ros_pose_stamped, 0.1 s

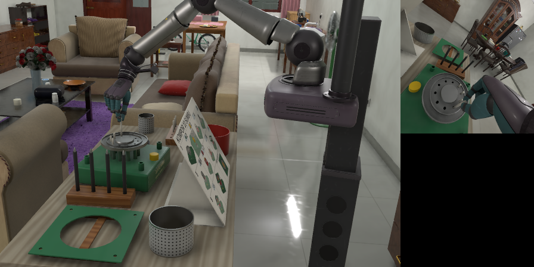R 661 88 196, -1 6 -100, 11 99 6, 0, tips 15 39 124, 16 56 125, 6 45 65, -10 42 57, -22 41 52. Base. Camera -37 1343 666, 29 -89 -35, -95 -31 3
pose: {position: {x: 0.6609, y: 0.0879, z: 0.1964}, orientation: {x: -0.055, y: -0.998, z: -0.029, w: 0.004}}
gripper: {position: 0.0000}
thumb: {thumb_x: 0.0150, thumb_y: 0.0388, thumb_z: 0.1244}
index: {index_x: 0.0160, index_y: 0.0561, index_z: 0.1254}
middle: {middle_x: 0.0063, middle_y: 0.0450, middle_z: 0.0645}
ring: {ring_x: -0.0098, ring_y: 0.0420, ring_z: 0.0574}
little: {little_x: -0.0218, little_y: 0.0412, little_z: 0.0522}
base: {forward: 0.0000, left: 0.0000, turn_left: 0.000}

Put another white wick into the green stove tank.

pose: {position: {x: 0.6601, y: 0.0879, z: 0.1736}, orientation: {x: -0.055, y: -0.998, z: -0.029, w: 0.004}}
gripper: {position: 0.0002}
thumb: {thumb_x: 0.0159, thumb_y: 0.0461, thumb_z: 0.1222}
index: {index_x: 0.0172, index_y: 0.0497, index_z: 0.1231}
middle: {middle_x: 0.0062, middle_y: 0.0449, middle_z: 0.0643}
ring: {ring_x: -0.0098, ring_y: 0.0421, ring_z: 0.0572}
little: {little_x: -0.0215, little_y: 0.0412, little_z: 0.0521}
base: {forward: 0.0000, left: -0.0001, turn_left: 0.000}
